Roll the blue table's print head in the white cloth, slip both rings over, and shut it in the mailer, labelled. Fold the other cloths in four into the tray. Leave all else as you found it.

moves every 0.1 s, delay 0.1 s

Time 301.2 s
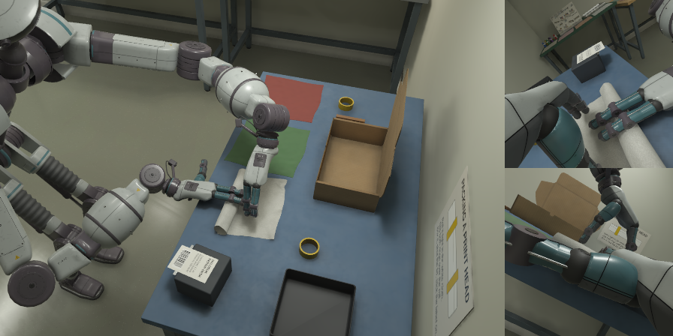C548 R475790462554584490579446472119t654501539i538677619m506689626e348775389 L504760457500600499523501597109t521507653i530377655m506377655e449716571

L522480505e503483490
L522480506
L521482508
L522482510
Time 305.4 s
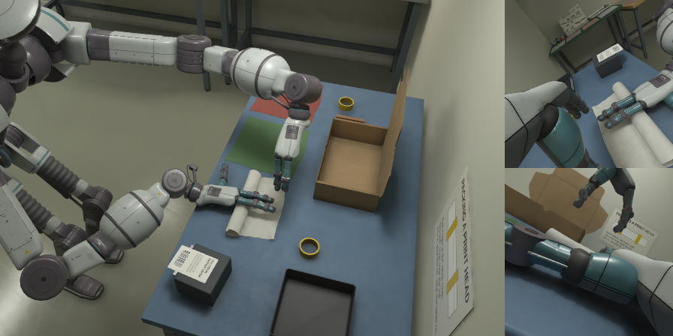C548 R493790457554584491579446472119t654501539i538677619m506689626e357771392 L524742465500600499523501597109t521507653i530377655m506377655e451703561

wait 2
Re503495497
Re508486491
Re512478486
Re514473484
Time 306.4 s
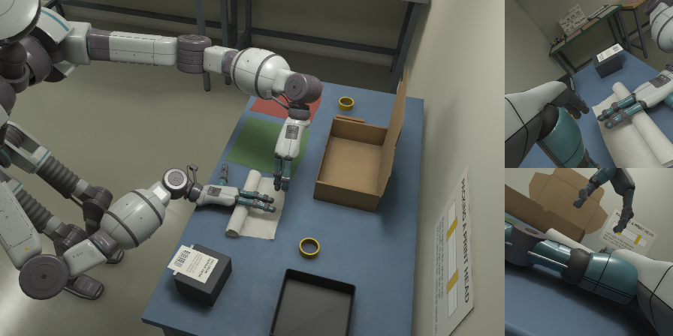C548 R493790457554583490579445472119t654501539i538677619m506689626e365756383 L524742465500600499523501597109t521507653i530377655m506377655e451703561

Re513473491
hold
hold
hold
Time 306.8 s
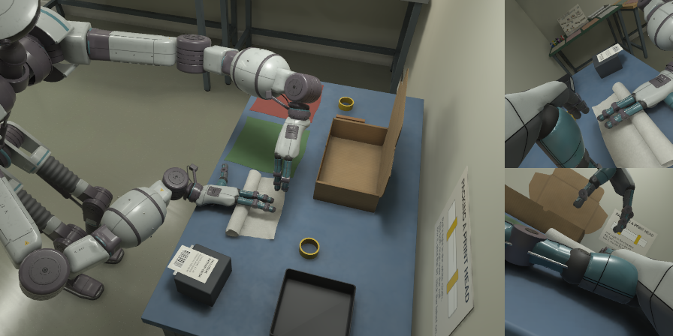C548 R493790457554583490579445472119t654501539i538677619m506689625e368749381 L524742465500600499523501597109t521507653i530377655m506377655e451703561

hold
hold
R501501500 L501500500500497500500t500499500
R500500500 L502499500500494500500t500495500i500504500m500504500
R500499500 L503498501500490500500t501492500i500507500m500507500
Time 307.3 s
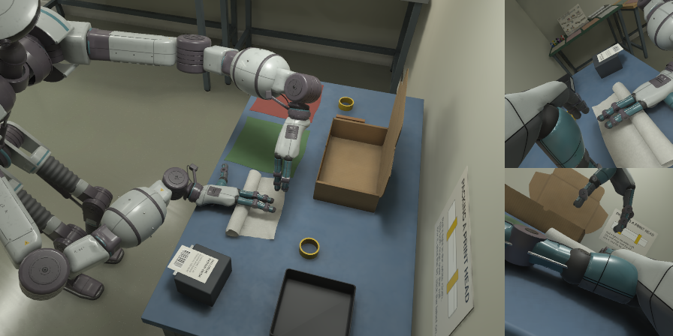C548 R493790457554584490579446472119t654501539i538677619m506689625e368748380 L524742465500600499521501598108t521506653i530377655m506377655e451704562

R500497500 L504497501500486500500t500490500i500509500m500510500e500498517
R500495500 L504497501500483500500t500495500i500510500m500511500e500497521
R500494500 L504496501500482500500t500495500i500504500m500505500
R499494501 L504497501500481500500t500496500i500504500m500504500
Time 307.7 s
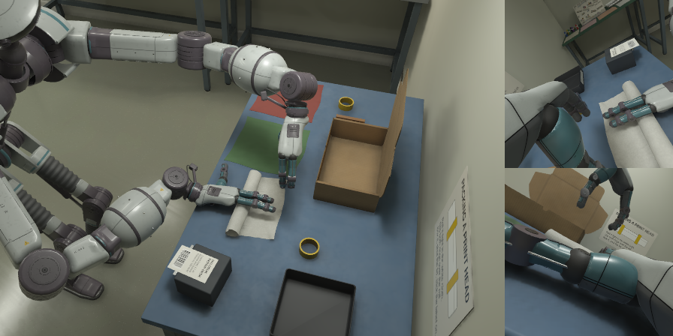C548 R493789456554584490579446472119t654501539i538677620m506689625e368748380 L526741466500600500501500600087t521497653i530389655m506389655e451703569

R500494500 L505495501499481500500t500496500i500501500m500501500
R499495500e502495499 L504496501499481500500t500490500i500506500m500504499
R499496500 L504497501500481499500t500499500i500501500m500501500
R499495501 L504496500500482499500
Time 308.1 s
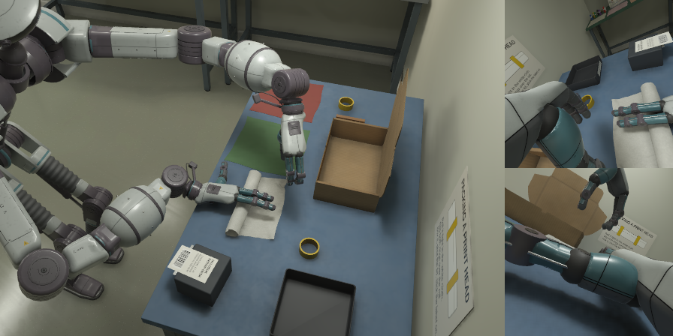C548 R493786456554584490579446472119t654501539i538677620m506689625e369747379 L528740466500600499475500597076t521489653i530393655m506392654e451701576

R498496501 L504497501500482500500
R495496501 L504497501500481500500e500489509
R492498503 L504498500500481500500
R488498504 L504497500500481499500
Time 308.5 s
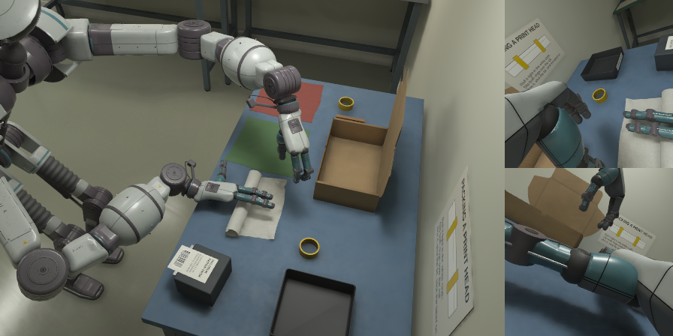C548 R492785457554584490579446472119t654501539i538677620m506689625e368747379 L529739466500600500450500587080t521492653i530392655m506392655e450698579

R486499504 L503498499500481500500
R485500504 L503498499500481500500
R485501504e496500497 L503498498500482500500
R485500504 L503497498500482499500
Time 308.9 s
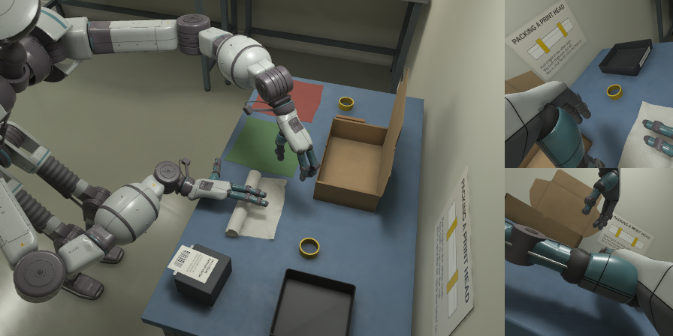C548 R486784459554584491579446472119t654501539i538677620m506689625e366748378 L531738466500600500429500571080t521492653i530392655m506392655e450695579

R485499504 L503498499500481499500
R485500505 L503498499500481500500e501490494
R486500505 L503498499500481500500
R486500504 L504497499500482500500
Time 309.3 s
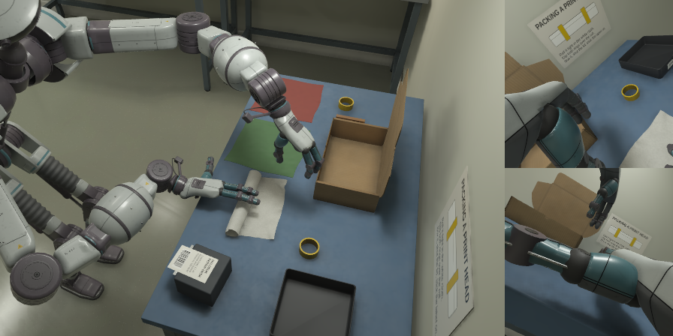C548 R480784461554584490579446472119t654501539i538677620m506689625e364749377 L532737466500600499413500550080t521492653i530392655m506392655e451692577

R487501504e496500498 L503498499500484500500
R488505504e496501499 L502499499501488500500
R490509503e496503500 L501500499501492500500
R493508502 L501500500500495500500
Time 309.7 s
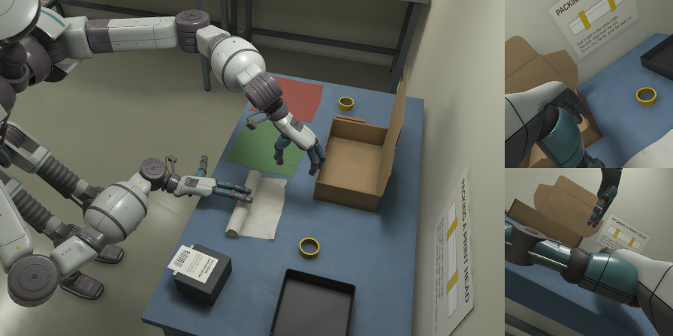C548 R475785462554584490579446472119t654501539i538677620m506689625e362750376 L533736465500600500405500532080t521492653i530392655m506392655e451690574

L501500500500498500500
R500500500
hold
hold
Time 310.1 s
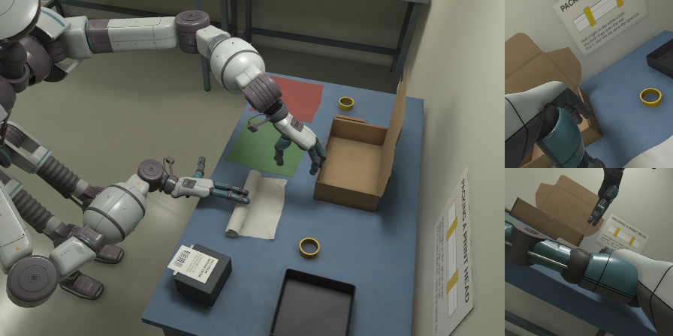C548 R474787462554584490579446472119t654501539i538677620m506689625e361750376 L533736465500600500404500529080t521492653i530392655m506392655e451690573

R501502500
R502504500
R505505499
R509504497
R512503496
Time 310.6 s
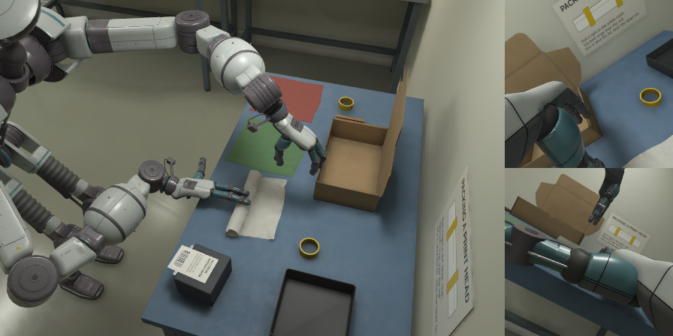C548 R475788462554584490579446472119t654501539i538677619m506689625e362751377 L533736465500600500404500529080t521492653i530392655m506392655e451690573

R514502496 L500500500
R514502496e506496502
R514502496e507495501
R514501496
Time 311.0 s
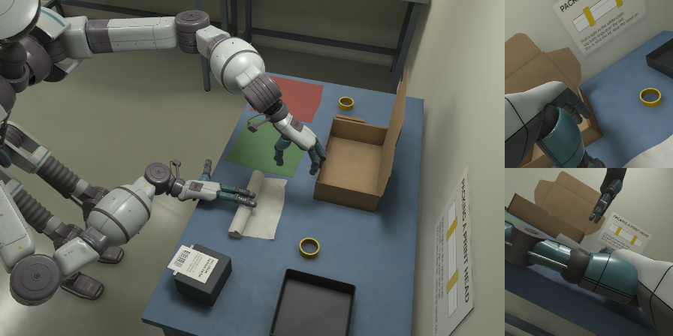C548 R481789460554584490579446472119t654501539i538678619m506689625e364750378 L533736465500600500404500529080t521492653i530392655m506392655e451690573

R514502496
R514502495i500499501
R514502496
R514502496
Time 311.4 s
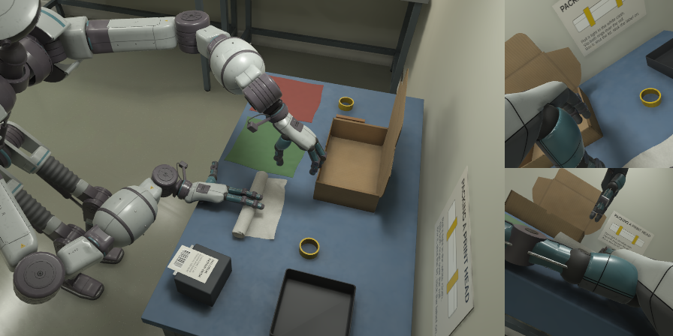C548 R486789459554584490579446472119t654501539i538678618m506689625e366749379 L533736465500600500404500529080t521492653i530392655m506392655e451690573

R514501496
R514501495e506495502
R514501496
R515501496
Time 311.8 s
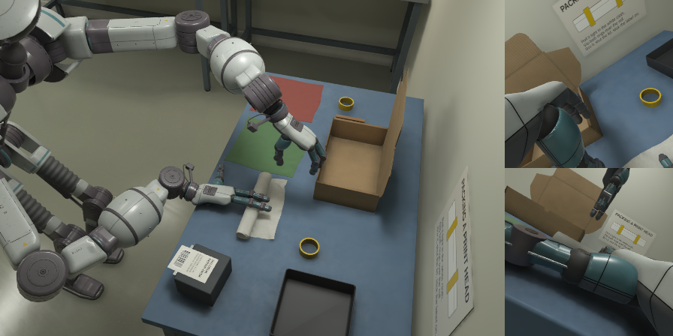C548 R492790457554584490579446472119t654501539i538678618m506689625e368748380 L533736465500600500404500529080t521492653i530392655m506392655e451690573

R514501496
R514501495
R514501496
R515501496e507496503
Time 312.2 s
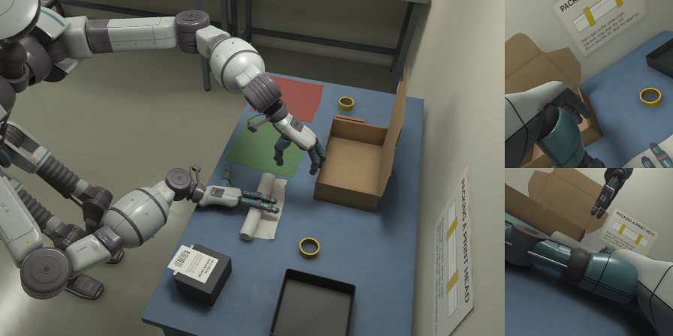C548 R497790455554584490579446472119t654501539i538678619m506690625e370748382 L533736465500600500404500529080t521492653i530392655m506392655e451690573

R514501496
R514501496
R514501496
R515501496
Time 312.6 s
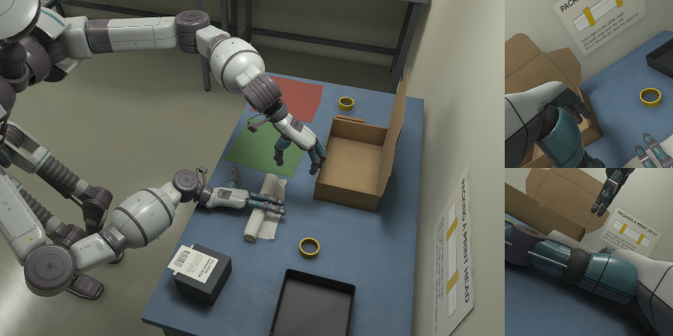C548 R503790454554584490579446472119t654501539i538678619m506690625e372747383 L533736465500600500404500529080t521492653i530392655m506392655e451690573

R515501495
R514501495e507496504
R514501496e507495503
R512502497
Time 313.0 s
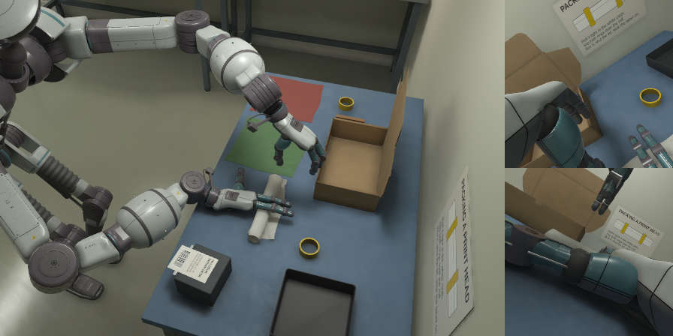C548 R509790452554584490579446472119t654501539i538677619m506690625e375746385 L533736465500600500404500529080t521492653i530392655m506392655e451690573

R508502498
R504502499
hold
hold
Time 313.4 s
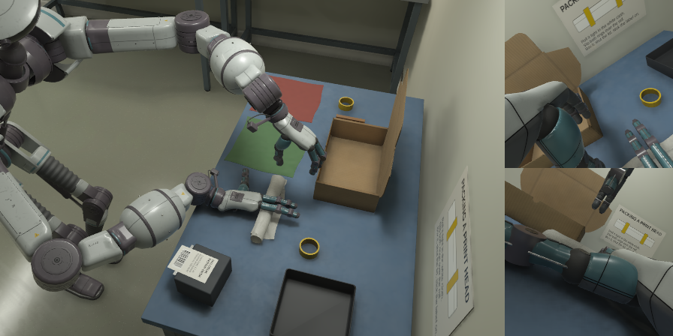C548 R511790451554584490579446472119t654501539i538677619m506690625e376745385 L533736465500600500404500529080t521492653i530392655m506392655e451690573

hold
R500498500
R498494500
R495489501
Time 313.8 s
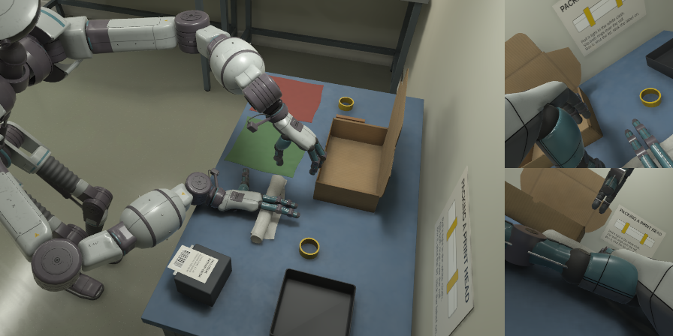C548 R511789451554584491579446472119t654501539i538677619m506690625e376745385 L533736465500600500404500529080t521492653i530392655m506392655e451690573

R489487503
R483488506e495496493
R477493507e493498492
R474497508e491500492
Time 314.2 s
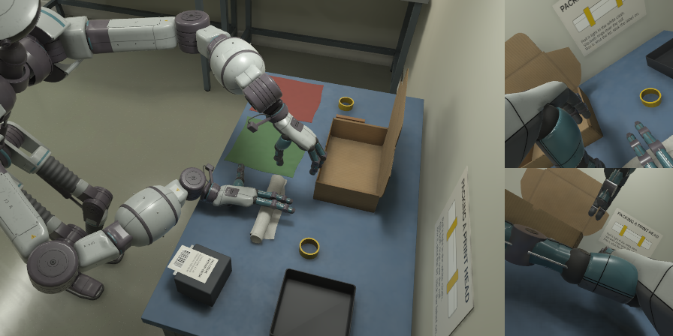C548 R505784453554584491579446472119t654501539i538677619m506690625e374744382 L533736465500600500404500529080t521492653i530392655m506392655e451690573

R472500508e489504492
R474502508e490504494
R477505507
R484505505
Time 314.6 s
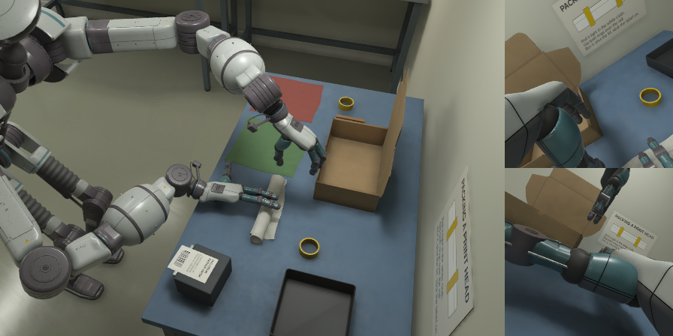C548 R495785456554584491579446472119t654501539i538677619m506690625e369746380 L533736465500600500404500529080t521492653i530392655m506392655e451690573

R490505503
hold
hold
hold
